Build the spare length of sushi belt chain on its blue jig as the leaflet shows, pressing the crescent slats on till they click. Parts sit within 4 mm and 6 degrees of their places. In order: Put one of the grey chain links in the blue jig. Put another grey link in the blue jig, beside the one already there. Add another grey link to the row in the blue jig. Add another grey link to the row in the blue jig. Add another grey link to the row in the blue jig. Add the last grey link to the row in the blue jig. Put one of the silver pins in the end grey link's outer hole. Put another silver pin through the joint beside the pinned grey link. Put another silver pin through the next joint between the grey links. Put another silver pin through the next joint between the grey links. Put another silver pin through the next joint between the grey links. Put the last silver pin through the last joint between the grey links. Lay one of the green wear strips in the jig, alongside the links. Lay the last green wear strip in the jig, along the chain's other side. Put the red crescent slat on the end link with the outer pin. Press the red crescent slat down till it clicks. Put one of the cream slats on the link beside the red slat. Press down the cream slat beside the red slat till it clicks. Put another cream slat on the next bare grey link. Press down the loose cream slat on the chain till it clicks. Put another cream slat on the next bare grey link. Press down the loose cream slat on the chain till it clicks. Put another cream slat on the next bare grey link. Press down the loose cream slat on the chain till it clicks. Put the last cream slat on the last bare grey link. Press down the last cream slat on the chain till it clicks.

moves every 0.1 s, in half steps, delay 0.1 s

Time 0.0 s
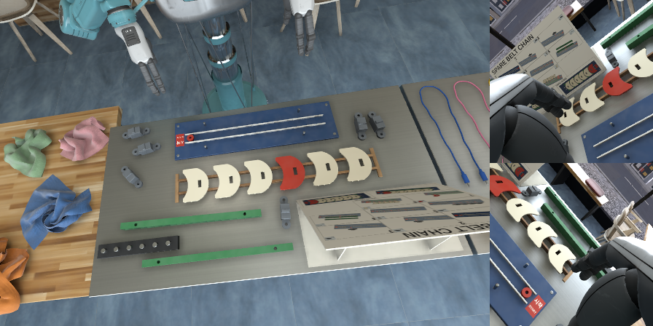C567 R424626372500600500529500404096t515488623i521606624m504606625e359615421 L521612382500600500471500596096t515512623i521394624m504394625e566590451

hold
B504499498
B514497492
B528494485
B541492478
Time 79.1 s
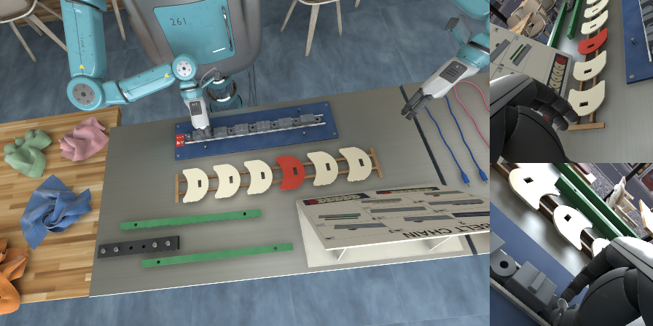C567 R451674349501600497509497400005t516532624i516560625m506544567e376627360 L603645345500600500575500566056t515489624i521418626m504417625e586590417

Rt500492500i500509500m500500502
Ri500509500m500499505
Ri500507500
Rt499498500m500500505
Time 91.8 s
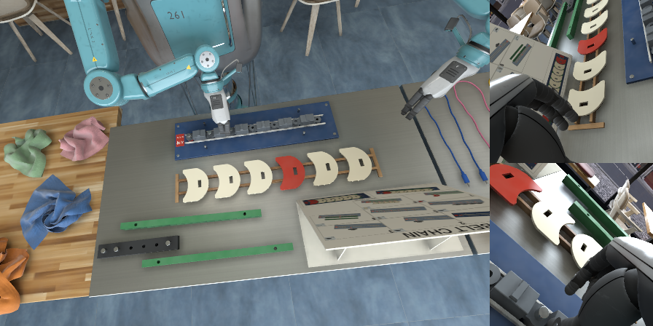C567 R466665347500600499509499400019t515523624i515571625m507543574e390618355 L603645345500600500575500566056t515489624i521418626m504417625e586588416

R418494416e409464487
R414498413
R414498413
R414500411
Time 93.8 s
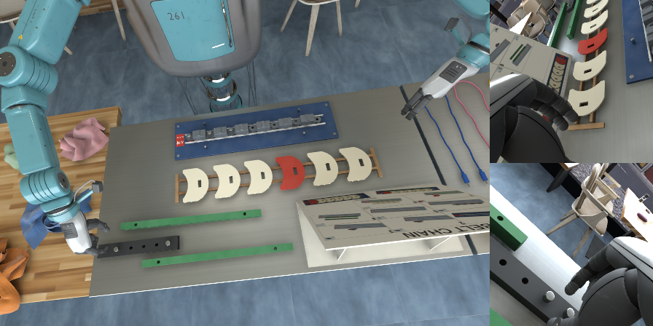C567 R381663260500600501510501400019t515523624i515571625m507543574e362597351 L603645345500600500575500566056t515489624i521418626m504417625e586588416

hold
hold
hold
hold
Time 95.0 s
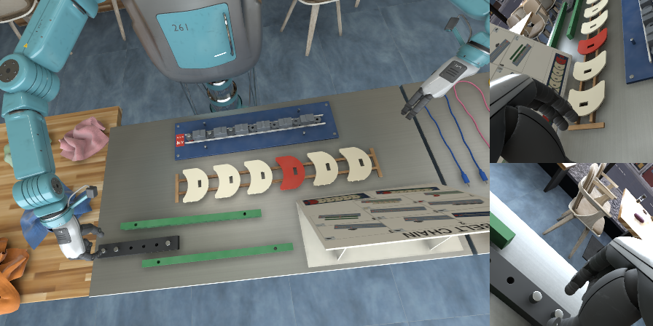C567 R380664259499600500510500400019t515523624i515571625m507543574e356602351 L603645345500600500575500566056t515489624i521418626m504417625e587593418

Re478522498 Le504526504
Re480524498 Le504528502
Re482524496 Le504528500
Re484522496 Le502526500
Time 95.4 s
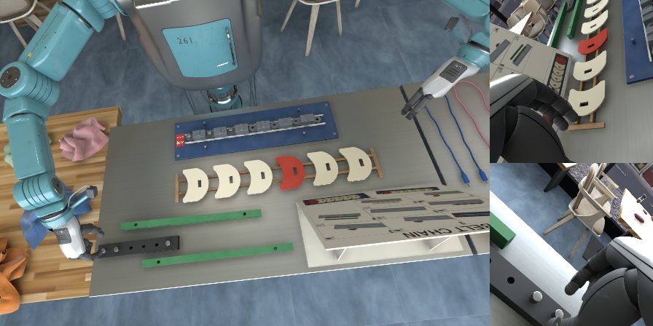C567 R379663258499600500510500400019t515523624i515571625m507543574e351607350 L603645345500600500575500566056t515489624i521418626m504417625e588599418

R500502500e488520497 Le502524500
Re490518497 Le502520498
R500502500e492514497 L500502500e502516498
Re494510497 L500502500e500512498
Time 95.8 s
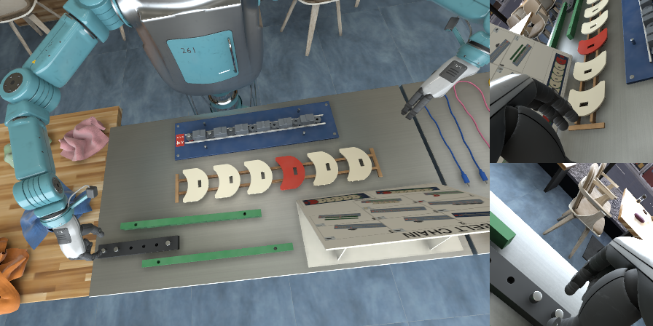C567 R380663258499600500510500400019t515523624i515571625m507543574e350610350 L603645345500600500575500566056t515489624i521418626m504417625e588602418

R500502500
hold
hold
R485512487
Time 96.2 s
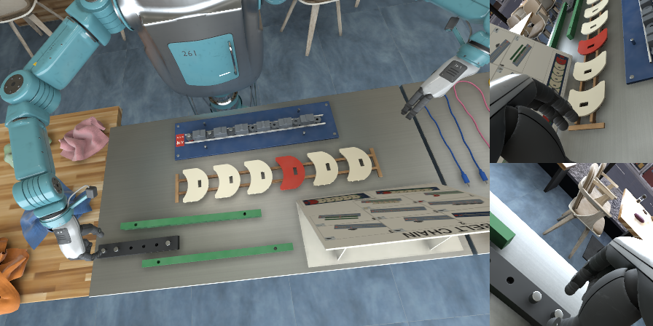C567 R379663258499600500510500400019t515523624i515571625m507543574e349612350 L603645345500600500575500566056t515489624i521418626m504417625e588604418

R472522473500500498500
R474534475
R485540485
R495528493
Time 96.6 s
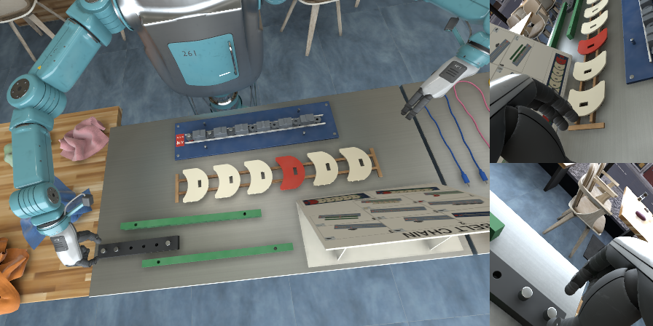C567 R375670254501600500510500400019t515523624i515571625m507543574e353615348 L603645345500600500575500566056t515489624i521418626m504417625e588604418

R498510498
hold
hold
hold
R500512500t500505500i500495500
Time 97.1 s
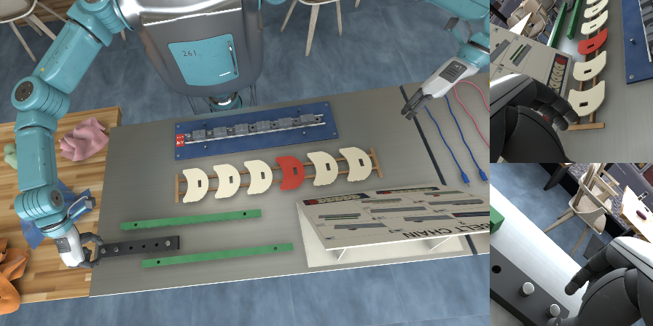C567 R375671254500600500510500400019t515523624i515571625m507543574e353615347 L603645345500600500575500566056t515489624i521418626m504417625e588604418

R498520500
R498522500t500505500i500495500
R500516500t500504500i500495500
R502510500t500504500i500495500
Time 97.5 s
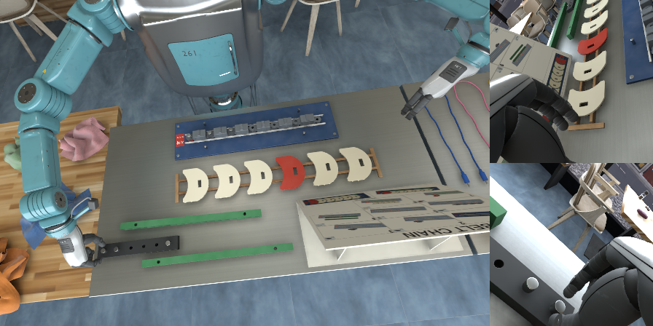C567 R374675254500600500510500400011t515528624i515565626m507543574e354617347 L603645345500600500575500566056t515489624i521418626m504417625e588604418

R500504500t500504500i500495500
Rt500504500i501494500
Rt500504500i501494500
Rt500504500i501494500
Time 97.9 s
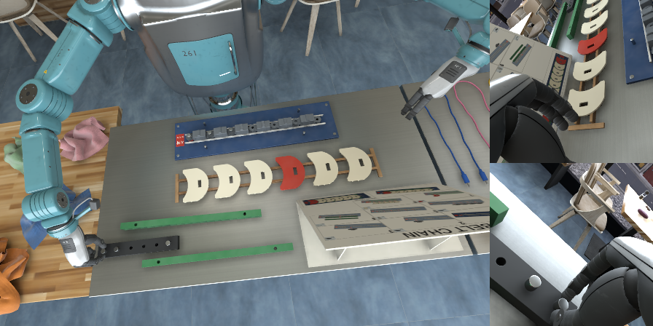C567 R374675254500600500510500400003t515533625i516559626m507543574e354617347 L603645345500600500575500566056t515489624i521418626m504417625e588604418

Rt500502499i500497499
Rt501505498i501495497m500500497
R500498500i501495498
R500484500t500507498i501494498m500500497
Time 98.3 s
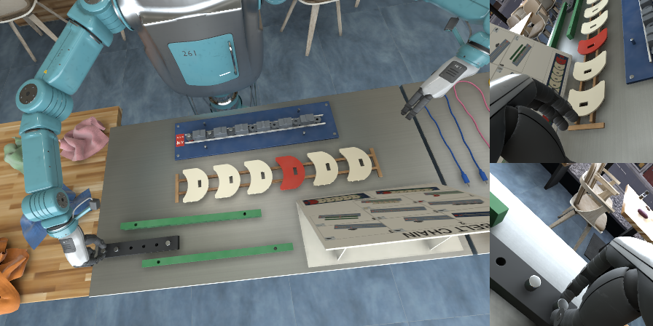C567 R374675254500600500510500400002t516533624i516558625m507543572e354617347 L603645345500600500575500566056t515489624i521418626m504417625e588604418

R502468500t500507499m500500497
R506456505
R515450513m500500497
R543454536
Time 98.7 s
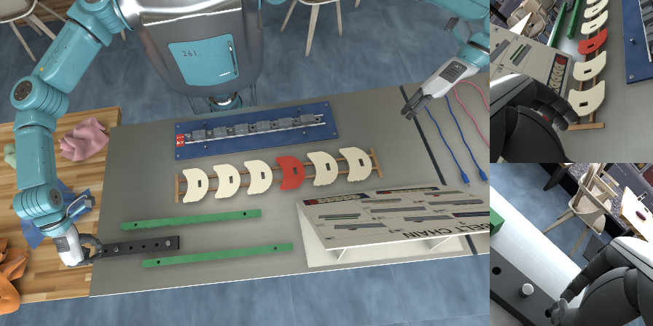C567 R376667255500600500510500400002t515533625i516558625m507543569e351614348 L603645345500600500575500566056t515489624i521418626m504417625e588604418

R569468561m500500497e466480519
R587484577
R595496581502500500500
R599500584
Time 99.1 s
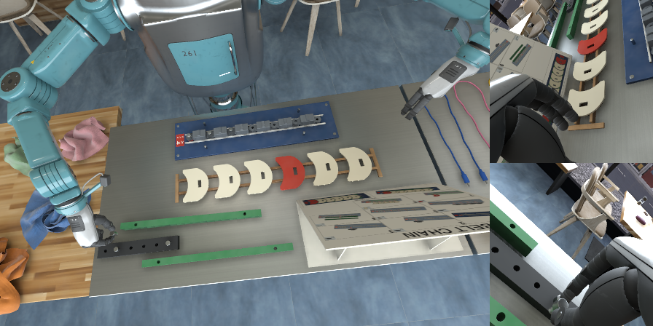C567 R393662269500600499510499400002t515534625i516558625m507544566e345612352 L603645345500600500575500566056t515489624i521418626m504417625e588604418

R597500584
R596500586
R599502584e522502484
R599502584
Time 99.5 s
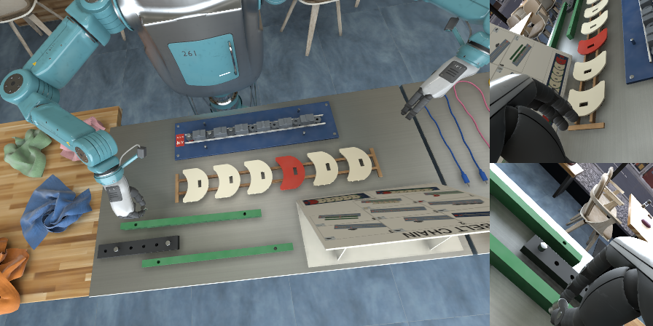C567 R413662287500600500509500400002t515534625i516558625m507543566e348613351 L603645345500600500575500566056t515489624i521418626m504417625e588604418

R599500584
R599500584
R597500584
R597500584e574510465
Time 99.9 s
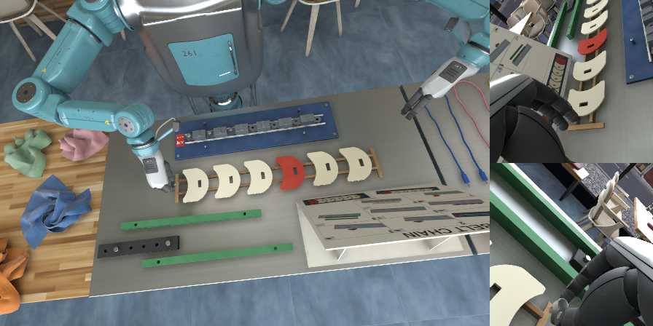C567 R433662305500600500509500400002t515534625i516558625m507543566e358616344 L603645345500600500575500566056t515489624i521418626m504417625e588604418

R597500584e586508464
R597500584e597510469
R597500584e607514476
R599500584e614512483
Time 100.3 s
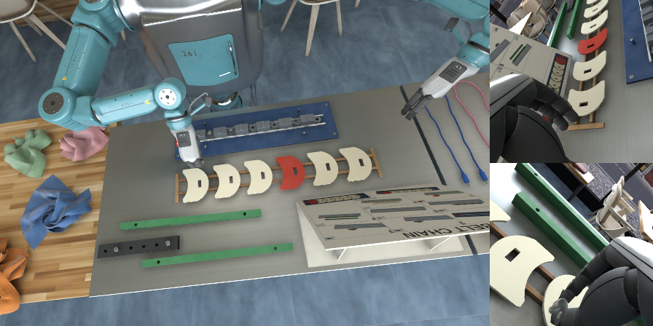C567 R454662323500600500509500400002t515534625i516558625m507543566e378618338 L603645345500600500575500566056t515489624i521418626m504417625e588604418

R599500584e620488485
R597500584e623474494
R595500581e620486505
R593504581e619506521
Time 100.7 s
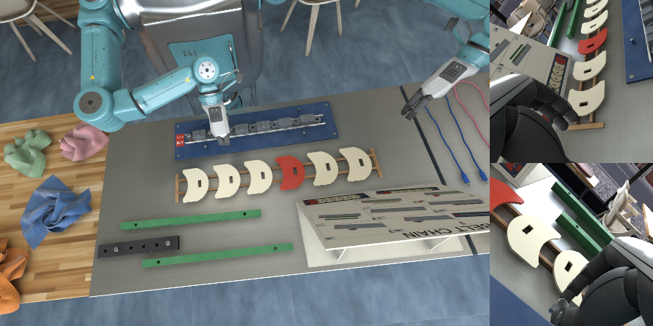C567 R474662340500600500509500400002t515534625i516558625m507543566e404615337 L603645345500600500575500566056t515489624i521418626m504417625e588604418

R587512577e610514531
R567526557
R541536536
R519526516
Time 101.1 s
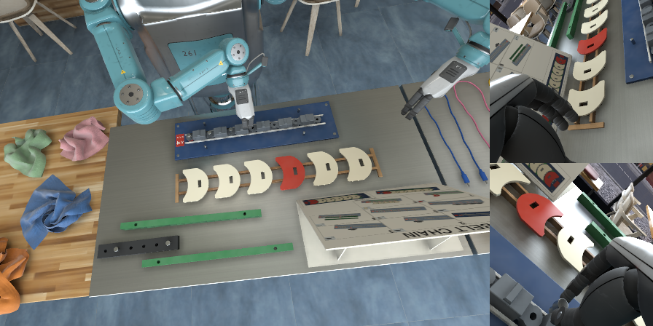C567 R488666352499600500509500400002t515534625i516558625m507543566e420618342 L603645345500600500575500566056t515489624i521418626m504417625e588604418

R506510505
hold
hold
hold
R498502500500500498500t502507498i501494499m500501500
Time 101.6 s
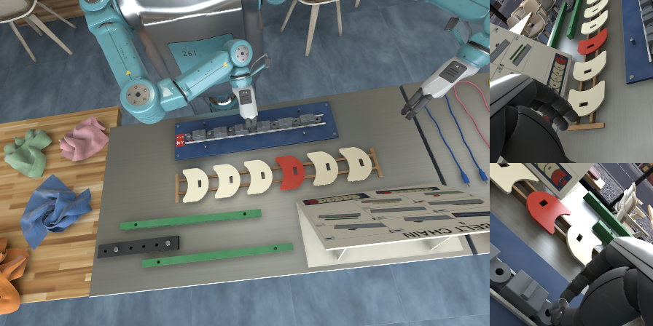C567 R489669353500600500510500400002t515534625i516558625m507543566e423620343 L603645345500600500575500566056t515489624i521418626m504417625e588604418

R496506500500500496500
R496510500
R498512500
R500514500
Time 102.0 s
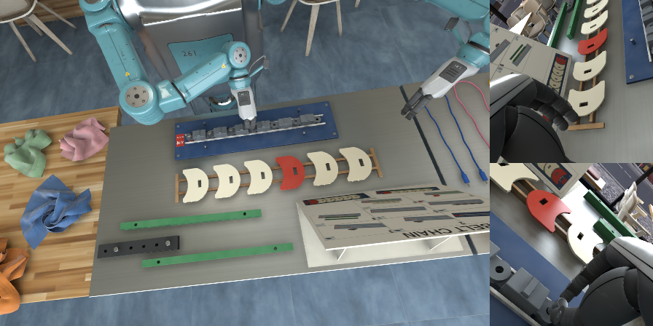C567 R489670353502600500510500400002t516534624i516558626m507544566e421621343 L603645345500600500575500566056t515489624i521418626m504417625e588604418

R500516500e496518504
R500516500e495526506
R500516500e495526506
R500510500e496514504
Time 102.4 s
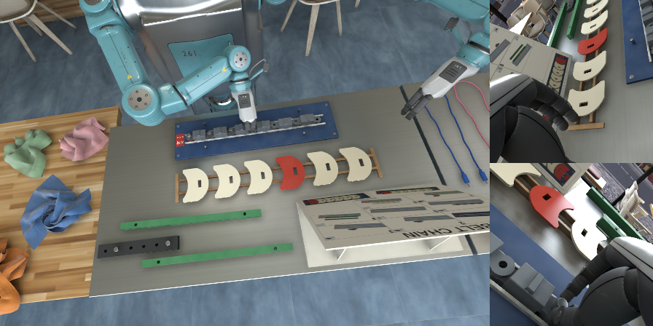C567 R489674353502600500510500400002t516534624i516558626m507544566e421626344 L603645345500600500575500566056t515489624i521418626m504417625e588604418

hold
hold
hold
Rt500506499
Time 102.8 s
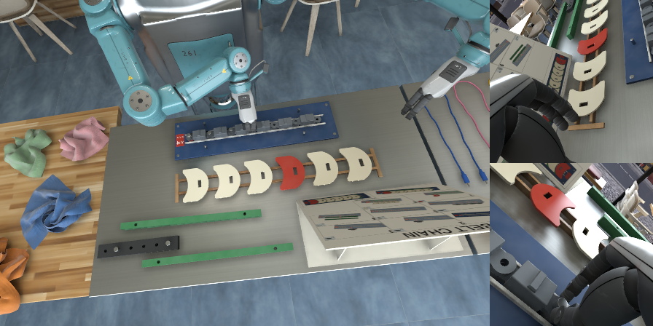C567 R489674353502600500510500400002t516534624i516558626m507544566e420626344 L603645345500600500575500566056t515489624i521418626m504417625e588604418

Rt500503499i500497499
Rt500501500i500501500
Rt500499500
Rt500498500i500502500
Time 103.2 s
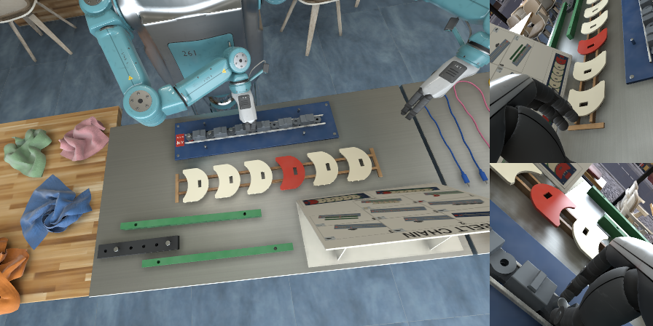C567 R489674353502600500510500400004t516533625i516559626m507544566e420626344 L603645345500600500575500566056t515489624i521418626m504417625e588604418

Rt500498500i500502500
Rt500497500i499503500
Rt500492500i499509500m500500502
Rt499491499i499510499m500498504
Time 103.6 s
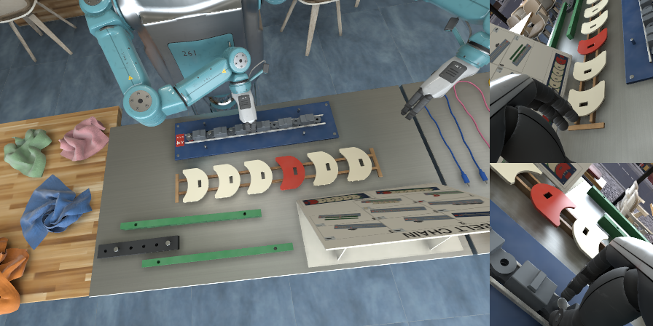C567 R489674353502600500510500400010t516529625i515563626m507544567e420626344 L603645345500600500575500566056t515489624i521418626m504417625e588604418

Rt500494499m500499504
Rt500498500m500499504
Ri500501500
Rm499500502
R500488500m499501502
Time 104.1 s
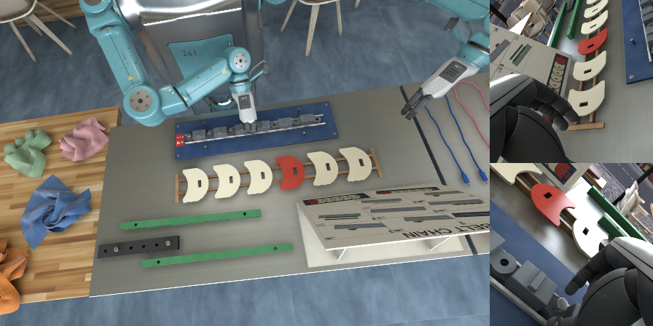C567 R489674353502600500510500400019t515523624i515571625m507543572e420626344 L603645345500600500575500566056t515489624i521418626m504417625e588604418

R500468500i500499500
R489456489
R467454467500500502500
R441466442500500504500
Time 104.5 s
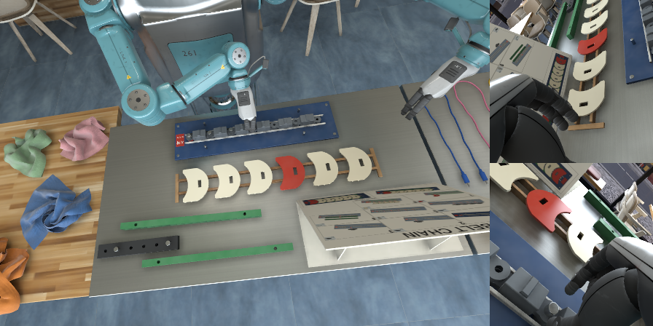C567 R487667352502600500510500400019t516523625i515571625m506544574e417623342 L603645345500600500575500566056t515489624i521418626m504417625e588604418

R421482426e407456463
R411496417e389452467
R408498413e381466481
R408500413e382482495
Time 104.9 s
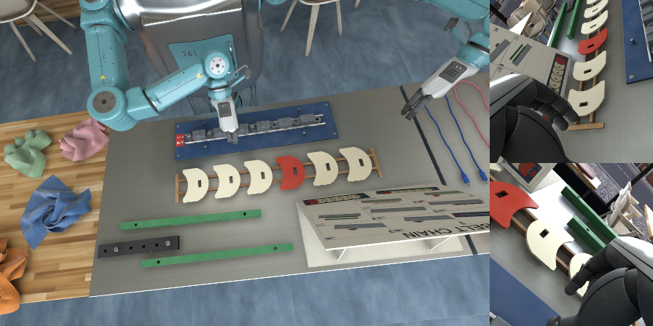C567 R473664338500600500510500400019t516523625i515571625m506544574e402616337 L603645345500600500575500566056t515489624i521418626m504417625e588604418

R410500413e385486505
R410500413e392486514
R408500413e397498522
R408500415e407500527
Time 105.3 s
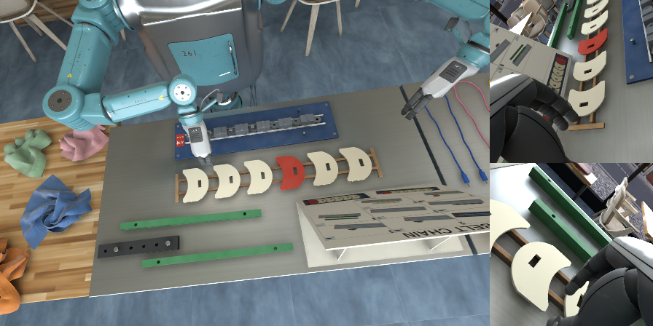C567 R451664317500600500510500400019t516523625i515571625m506544574e372613338 L603645345500600500575500566056t515489624i521418626m504417625e588604418

R408502415e417494528
R410500413e427490529
R410500413e439490528
R408500415e449492527
